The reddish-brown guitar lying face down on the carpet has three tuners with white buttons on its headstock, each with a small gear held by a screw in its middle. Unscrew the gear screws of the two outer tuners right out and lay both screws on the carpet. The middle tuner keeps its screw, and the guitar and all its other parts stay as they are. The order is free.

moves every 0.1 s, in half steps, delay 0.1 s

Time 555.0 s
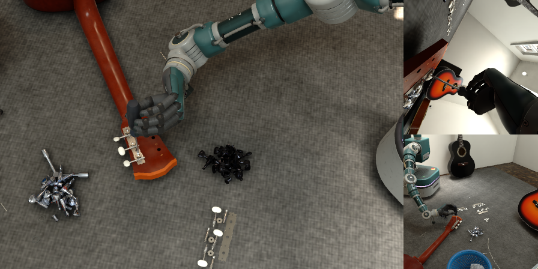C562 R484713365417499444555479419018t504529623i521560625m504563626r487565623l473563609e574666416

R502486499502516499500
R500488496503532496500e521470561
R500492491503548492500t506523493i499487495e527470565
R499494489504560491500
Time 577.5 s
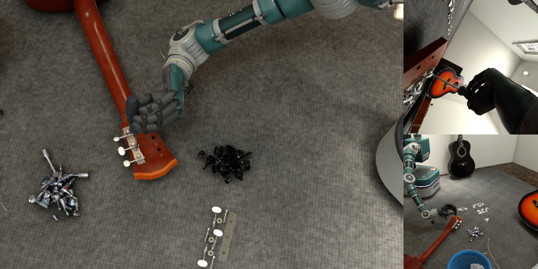C562 R483711366413501450548479415019t504528623i521561625m504563626r487564623l473563609e577663424

R502494487504560491500e536482560
R504496486505560488500
R504498486506554490500
R502498490504548491500
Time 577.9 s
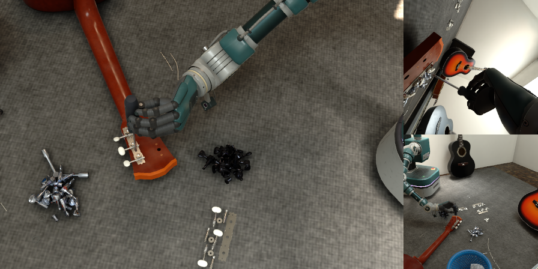C562 R483710365401509493505480402019t504528623i521561625m504563626r487564623l473563609e584663433

R502500490503546492500
R500498491503546494500e533564476
R498498492505546493500e515554465
R495496491505546493500
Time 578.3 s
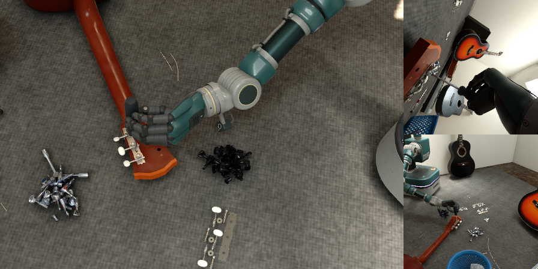C562 R483711364403513521477482404019t504528623i521561625m504563626r487564623l473563609e590674429

R495498491504550491500
R492498489506564490500
R489498488509578486500
R488498486508584485500
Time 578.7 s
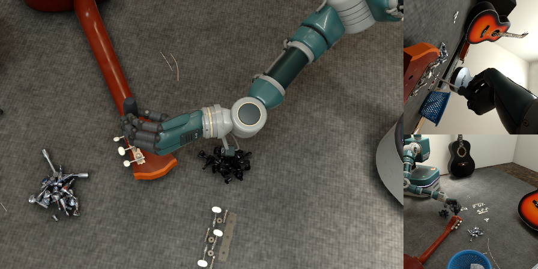C562 R481711364421518558439488421019t504528623i521561625m504563626r487564623l473563609e587684411

R487496489508582485500
R488496490507574487500
R490496494506566490500
R491496496505558493500
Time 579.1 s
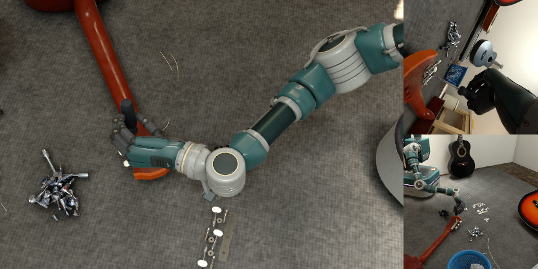C562 R480711364466521591406500465019t504528623i521561625m504563626r487564623l473563609e579685379

R492496497506546494500
R495496498505532497500
R498496501502516499500
hold
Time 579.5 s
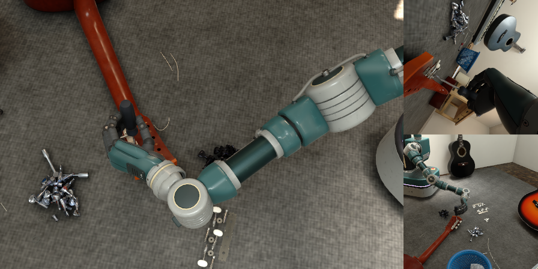C562 R480712364495519598400505494019t504528623i521561625m504563626r487564623l473563609e573674359

hold
hold
hold
R502496499
R504498498
